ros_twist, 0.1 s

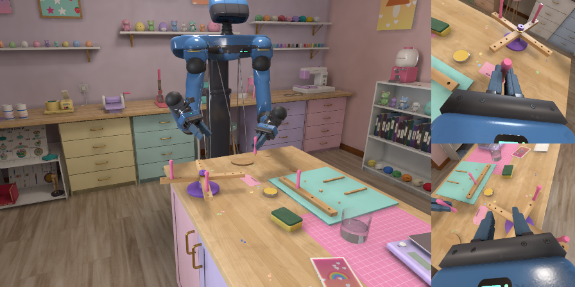R 632 -363 229, 71 39 -59, 48 -87 0, 40. L 625 -110 146, 36 -77 -53, -91 -42 0, 12. Base. Camera 1735 -737 594, -88 34 -33, 36 93 -1

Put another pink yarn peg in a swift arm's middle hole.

right_twist: {linear: {x: 0.000, y: 0.000, z: 0.000}, angular: {x: 0.00, y: 0.00, z: 0.00}}
right_gripper: {position: 0.040}
left_twist: {linear: {x: 0.000, y: 0.000, z: 0.000}, angular: {x: 0.00, y: 0.00, z: 0.00}}
left_gripper: {position: 0.000}
cmd_vel: {linear: {x: 0.026, y: -0.231}, angular: {z: 0.00}}
